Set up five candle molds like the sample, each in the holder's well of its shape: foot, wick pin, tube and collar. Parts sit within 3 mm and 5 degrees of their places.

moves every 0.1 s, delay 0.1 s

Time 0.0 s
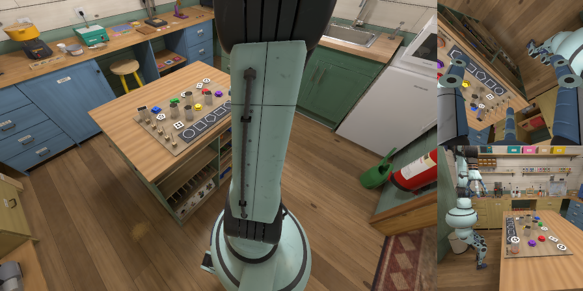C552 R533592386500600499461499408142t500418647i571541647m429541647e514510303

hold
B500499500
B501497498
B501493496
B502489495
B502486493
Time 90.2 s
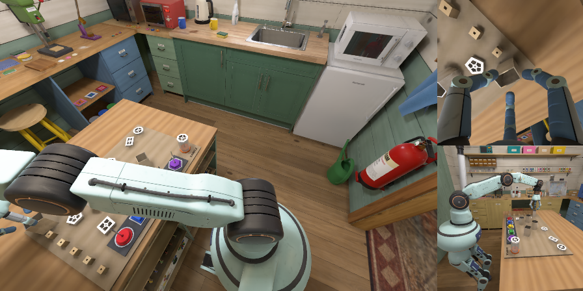C552 R347643285501600500402501519048t500468647i528516647m472516647e432569283

R499519500501500500500
R499520500
R500514500
hold
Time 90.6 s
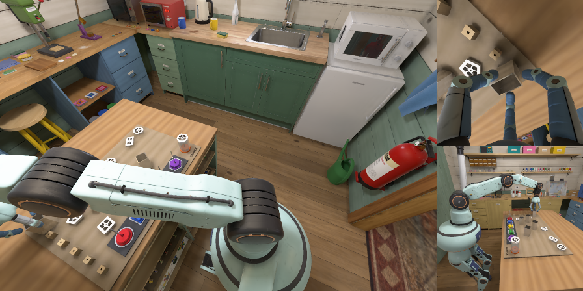C552 R347650285501600501402501519048t500468647i528516647m472516647e432572283

R500501500
hold
hold
Rt500506500i496497500m504497500
R500501500500499501500
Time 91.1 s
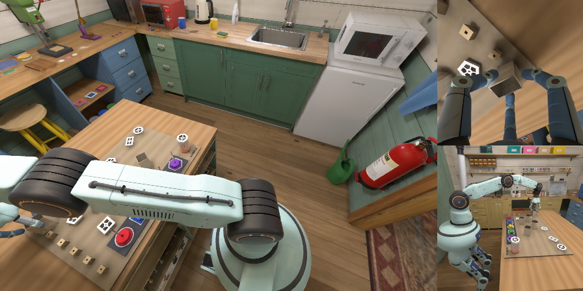C552 R347651285501600501402501519047t500468647i528516647m472516647e432572283

Rt500506500i495498500m504498500
Rt500504500i495498500m504498500
R500500500t500503499i497499499m503498499
R500499500t500507497i492495496m508495496
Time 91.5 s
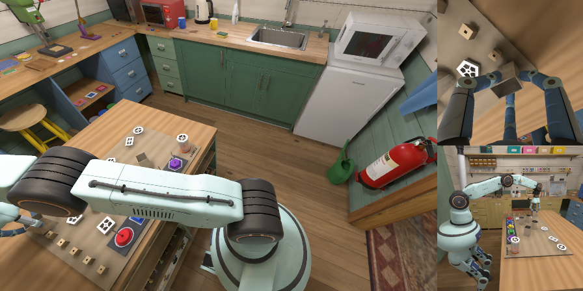C552 R347651285500600501402500518036t500475647i522513647m477514647e432571283

R500493500t500511495i488493494m514491494
R500484500t500511495i488493494m514491493
R501474500t500509496i491495496m511492495
R503466501t500507497i494496497m508494496
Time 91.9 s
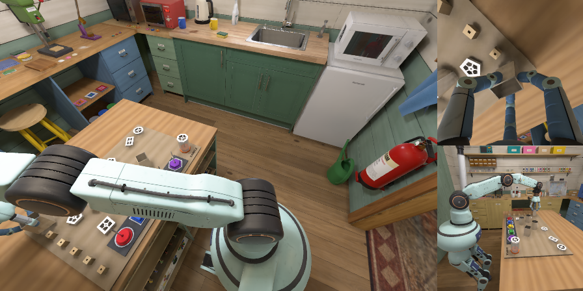C552 R347646285500600501402500518032t500476646i520512645m478513646e432570283

R511465505500499500500i493496497m509493496
R521469510500498499500t500509497i491495497m511492495
R532471515500497500500t500510496i490495496m512491494
R539476517500496500500t500511496i489494496m513490494
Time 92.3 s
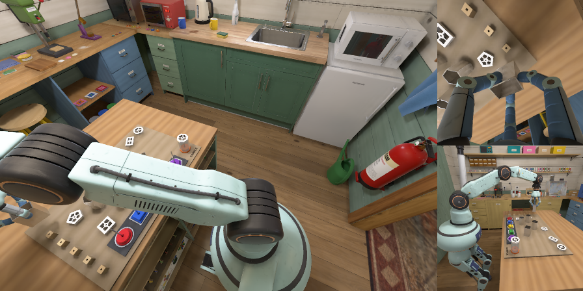C552 R353632288500600501401500516032t500476646i520512645m478513646e437558285

R543480519500496499500i489494495
R544483521500496499500
R545484521500496499500
R546486521500496499500
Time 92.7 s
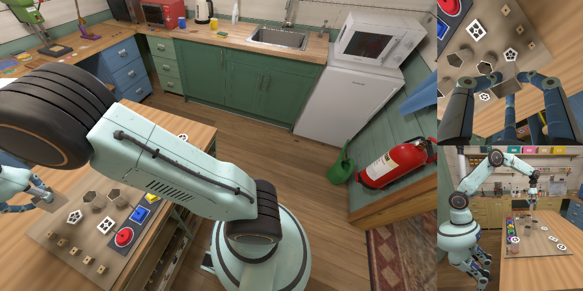C552 R374623298500600500400500509032t500476646i520512645m478513646e457533289

R546488521500496499500
R546488522500496499500
R545489521500496499500
R546491521500496499500
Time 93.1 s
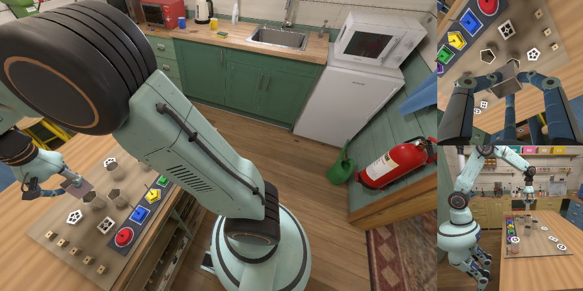C552 R394618307500600500400500503032t500476646i520512645m478513646e473521292

R546492521500496499500
R545492522500496499500
R546493522500496499500
R546495522500496499500
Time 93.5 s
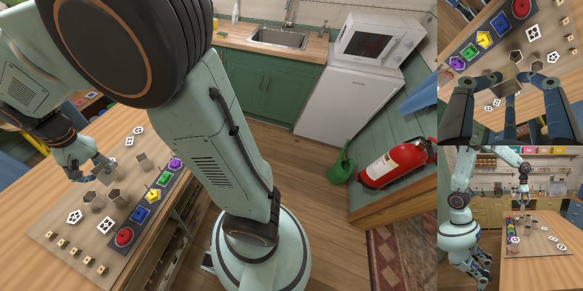C552 R415615316500600500400500497032t500476646i520512645m478513646e489513292

R546497522501496499500
R546499522501496499500
R544502521500496499500
R541505519500497499500i490494496m512489494
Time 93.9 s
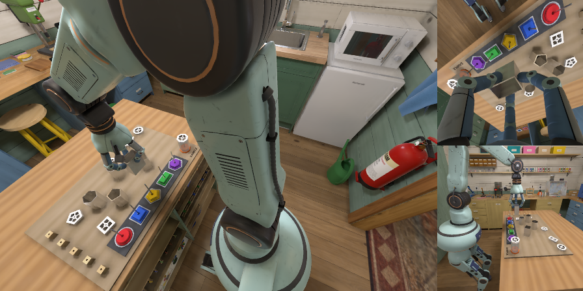C552 R432614325500600500400500491032t500476646i520512645m478513646e499510290

R531510515501498499500
R518516509
R507527504500499500500
R502537502t500510496i493496497m511492495
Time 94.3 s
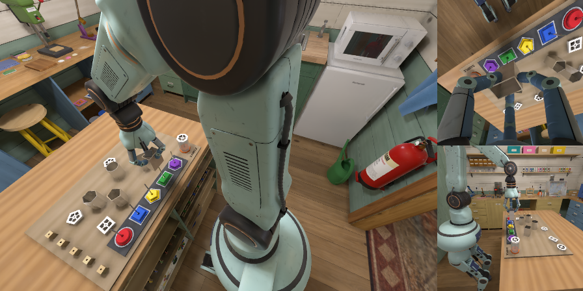C552 R444622330500600499401500488032t500476646i519511645m477512646e502509290

R499542501t500508497i495497498m509492496
R499541500t500510496i493496497m511491495
R500532500t500511495i492495496m512490494
R500521500i491494496m513490493
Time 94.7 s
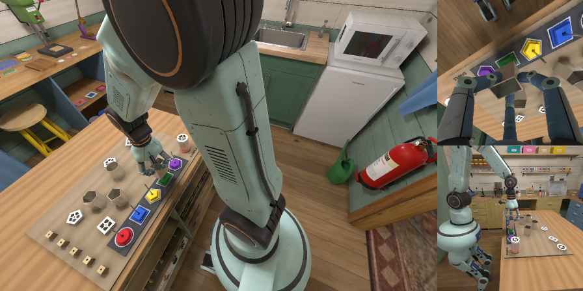C552 R444639330500600499401500488032t500476646i519512645m477512646e493513296

R500510499
Rt500509496i494496497m511491495
R500500500t500508497i496497498m508493496
hold
hold
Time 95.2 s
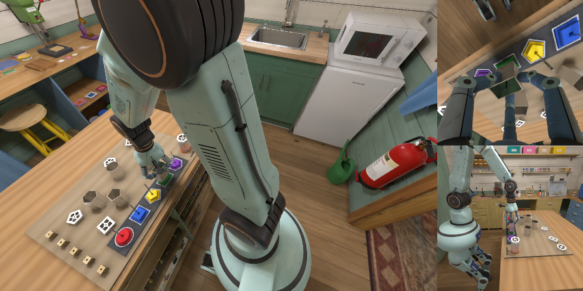C552 R444641330500600500401500488033t500476646i520512645m477512646e491513297

R500502500501500499500
R501504499
R501505498501500500500
R501505499501500500500
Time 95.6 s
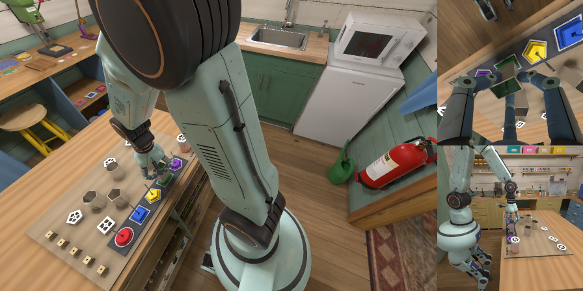C552 R444643330501600501401501488033t500476646i520512645m477512646e490514297

R501505499
R500505500
R500506500
R500506500
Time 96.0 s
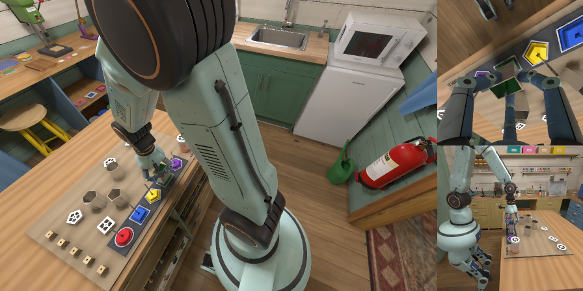C552 R444645330501600501401501488033t500476646i520512645m477512646e489514298

R500506499
R500504500
R500502500
hold
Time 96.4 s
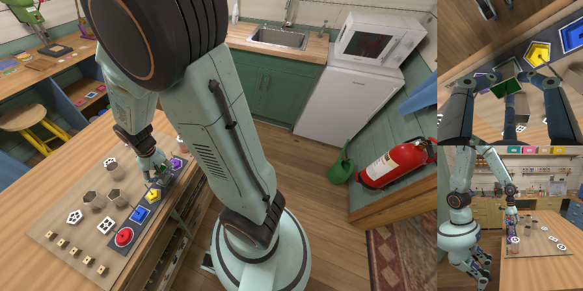C552 R444647330501600501401501488033t500476646i520512645m477512646e488515299

hold
R500500500t500507498i497498499m507494497
R500499500t500503499i499499500m503498499
Rt500499500i501500500m499500500
R500499500t500497500i502501500m497501500
R500498500t500496500i503502500m497501500
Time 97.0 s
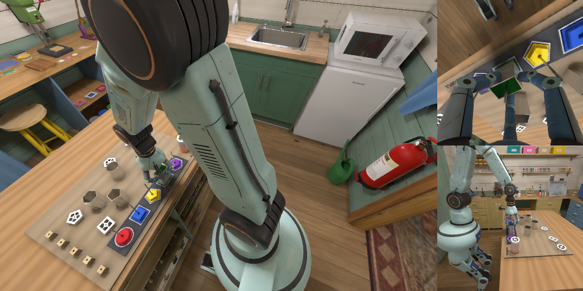C552 R445647330501600501401501488035t500474646i521512646m476513646e488515299

R500497500
R500492500i502502500
R500485500t500498500i503502500
R500473501500499500500m499501500
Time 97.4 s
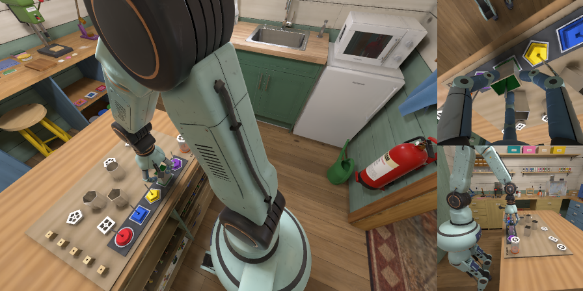C552 R445644330501600501401501488041t500471646i524514646m474514646e489514298

R497464503500497500500i502501501
R489464508500493500500i502501501m499501501
R480469515499489500500
R470481523499486499500
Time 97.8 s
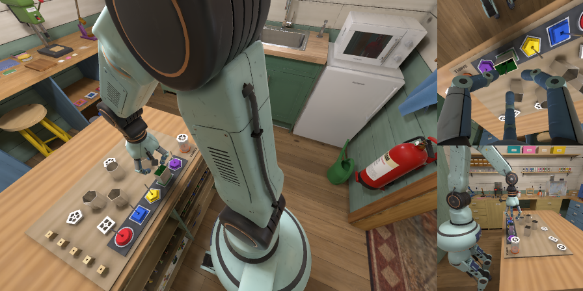C552 R440628333500600501403500478046t500469646i527516646m473515647e496511294

R464493528500484499500
R462507529500484500500
R465519527499484501500
R472530521500485501500
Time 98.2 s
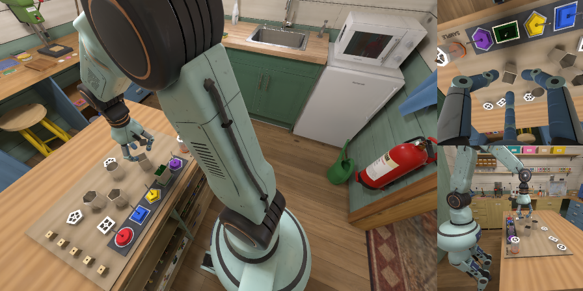C552 R424630345501600500411501455046t500469646i527516647m473515647e482519304

R482535514500487501500
R491529507500492501500
R497520503500496500500
R499510500
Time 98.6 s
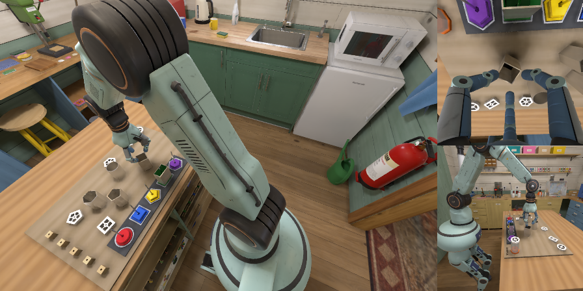C552 R419642349501600499418500443046t500469646i527516647m473515647e474525310

hold
hold
R500500500
Rt500494500i505503500m495503500
R500503501501500501500t500493500i506503500m494504500
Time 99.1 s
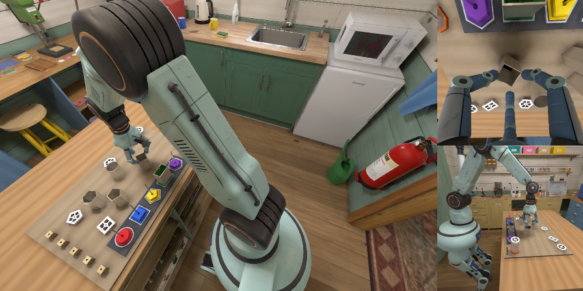C552 R419643349501600499418500443046t500469646i527516647m473515647e473526310

R500506501
R500511500
R499515500
R500516500
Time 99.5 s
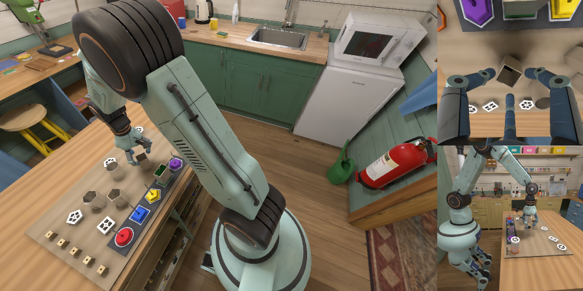C552 R419646349500600500418500443059t500463646i532519647m467519647e472527311

R500513500
hold
hold
R500500500
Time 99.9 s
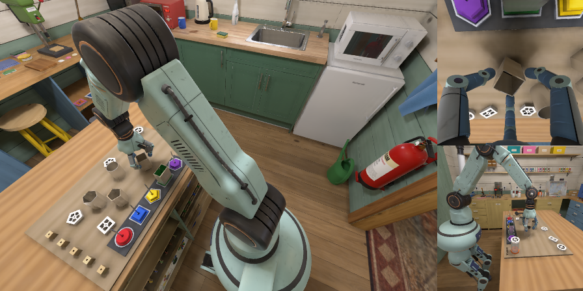C552 R419651349500600500418500443059t500462646i533519647m467519647e470528312

hold
Rt500505500i495497500m506497500
R500500499t500511500i490494500m511494500
R500500499500500499500t500502500i497498499m503498499
Rt500505499i493496498m507496498
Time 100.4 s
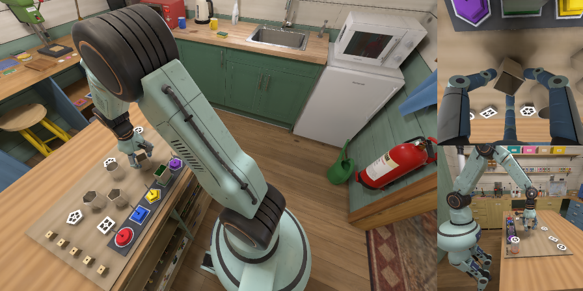C552 R419651349500600500418500443050t500467646i529516647m471517647e470528312

Rt500507498i489494496m510494496
Rt500508497m511494496
R501499500t500507498
R501492499
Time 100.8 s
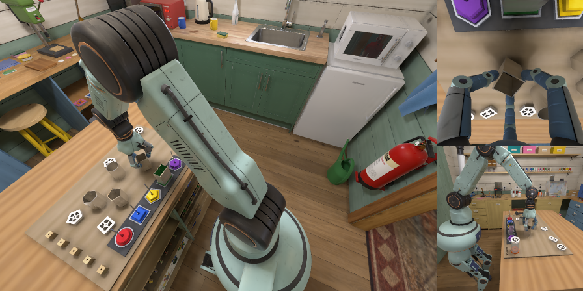C552 R419651349501600500418501443045t500470646i527515646m473515646e470529312

R500483498500499500500
R501471493500495500500
R503462487500492500500
R504458478500490500500
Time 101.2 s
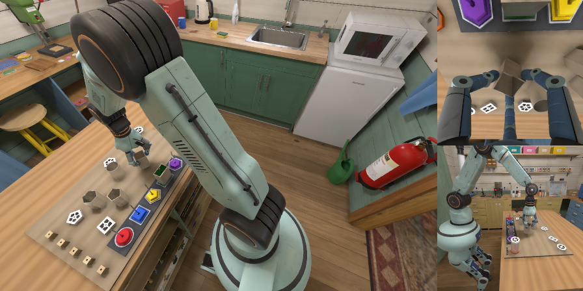C552 R419641347501600500421501439044t500470646i527514646m473515646e476523307

R505458471499489500500
R506461465499489500500
R507465461500489500500
R508469458500488499500
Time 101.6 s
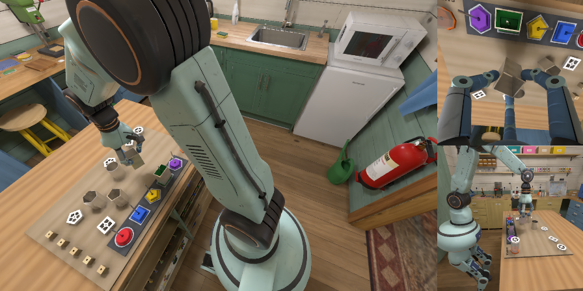C552 R422624334500600500431500428044t500470646i527514646m473514646e488515296

R508472455499488499500i489496496m511496496
R508478454499489500500
R508482453499489500500
R508489451499489500500
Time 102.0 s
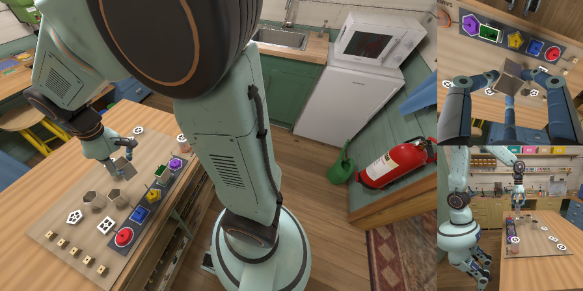C552 R425613314500600501445501416044t500470646i527515646m473515646e500510288

R508498453499489499500
R506510461499491499500
R504522473499494500500
R501535487499497500500m511497497
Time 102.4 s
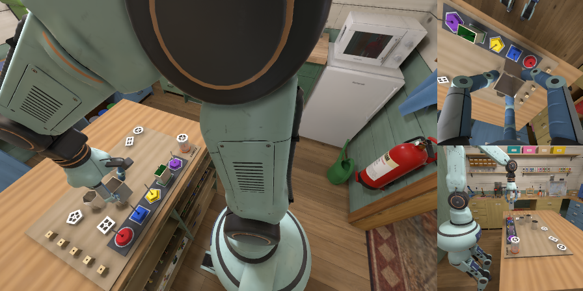C552 R428613298501600501457501410044t500470646i527515646m473515646e503509286

R500543497
R500547500500499500500
R500546500
R500535500
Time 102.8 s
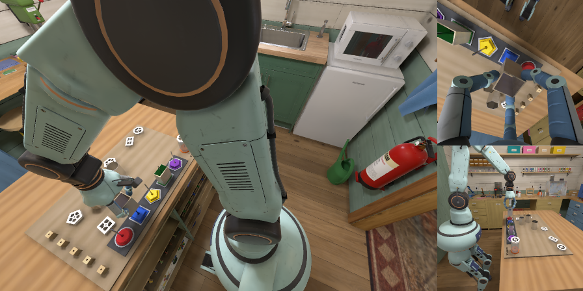C552 R429630294501600500460501408044t500471646i527515646m474515646e494511287

R500522500
R500510500
hold
hold
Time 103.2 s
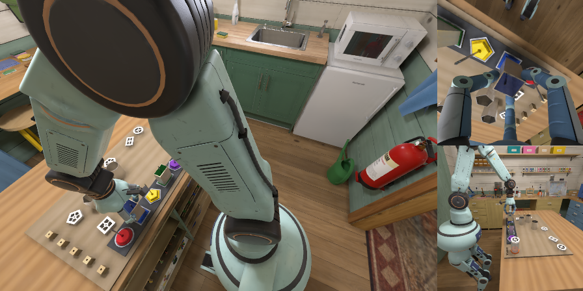C552 R429641294501600500460501408044t500471646i527515646m474515646e486514288

hold
R501501501
R501503501
R501505501
R501505501501500500500t500505498i488497496
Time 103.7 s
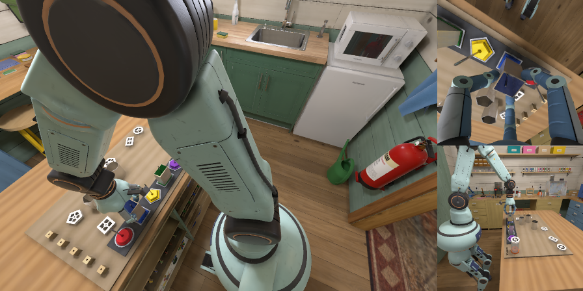C552 R429642295501600500460501408044t500471646i527515646m474515646e486514288

R500505501
R500506500
R500506500
R500505500
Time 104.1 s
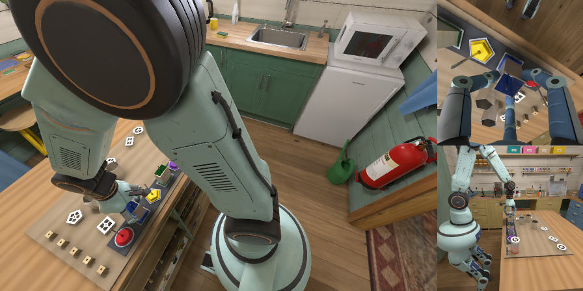C552 R429644295501600501460501408044t500471645i526515646m473515646e484515288

R500505501
R500506501
R500505500
Rt500504499i488496496m512497496
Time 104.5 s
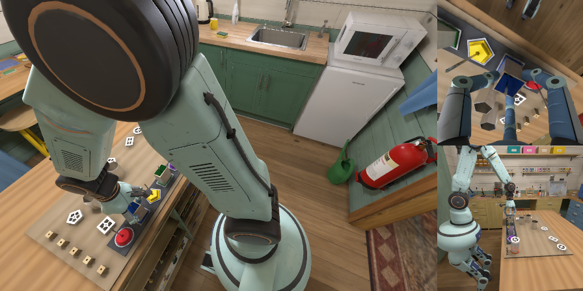C552 R429647295501600501460501408044t500471645i526515646m473515646e482516288

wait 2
Rt500503499i493497498m507498498
R500500500t500501500i499500500m501500500
R500499500t500498500i501501500m499501500
Rt500496500i503502500m497502500
R500499500t500494500i505503500m495503500
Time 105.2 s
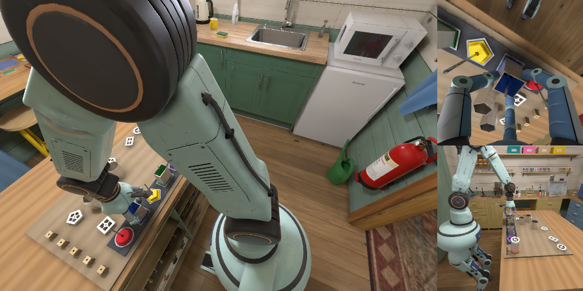C552 R429647295501600501460501408047t500469646i528516646m472516646e482516288

R500497500t500494500i505503500m495503500
R500492500
R499485500500501500500t500497500
R497476502500503500500t500498501
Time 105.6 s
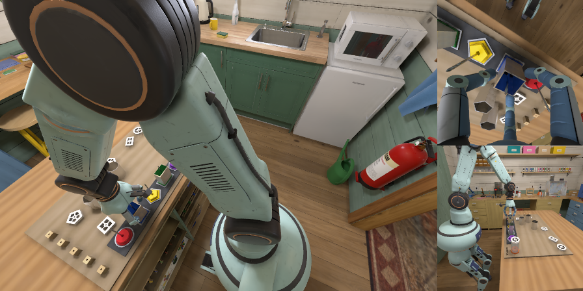C552 R429644295501600501460501408059t500463646i533519646m467519646e485515288

R493469505500505500500t500499501
R483471511499508500500
R473478518499512500500
R464493523500515500500
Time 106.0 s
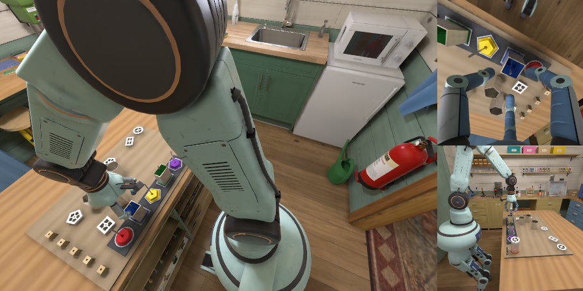C552 R423632298501600500451501413061t500462647i533519646m466519646e487513289

R462506525500516500500
R468519521500515500500
R477526515500513501500
R488524508500508501500
